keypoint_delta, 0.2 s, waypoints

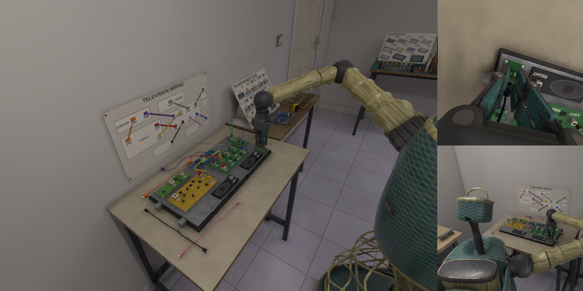R 178 639 968, 1 100 0, -60 0 -80, 13. Base. Camera 718, -4 55 83, 100 7 0

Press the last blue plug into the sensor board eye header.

R502491498494500492506500508 B500500500
